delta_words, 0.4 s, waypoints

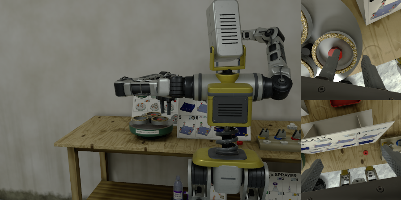R 449 212 1705, 0 100 1, 99 0 -17, 110. L 77 432 1645, 1 100 0, 64 -1 -77, 41. Base. Camera 594, -1 21 98, 100 3 0

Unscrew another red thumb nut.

R right 0 L left 36 down 10 away 11 cw 11
